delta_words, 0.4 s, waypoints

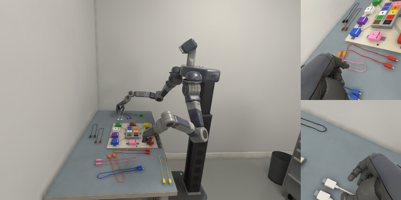R -292 615 1616, 1 96 -27, -100 0 -4, 14, tips 15 26 125, 15 68 125, 6 43 75, -10 40 67, -21 39 60. L 31 520 871, 7 99 12, 88 0 -48, 71, tips 15 12 123, 15 -104 124, 6 -44 74, -10 -40 66, -22 -39 60. Base. Camera 1485, 1 27 96, 100 -5 0

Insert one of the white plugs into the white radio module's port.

R left 12 down 48 near 29 open 1t500500500i500500500m500500500r500500500l500500500 L open 1t500500500i501498500m500500500r500500500l500500500 B500500500
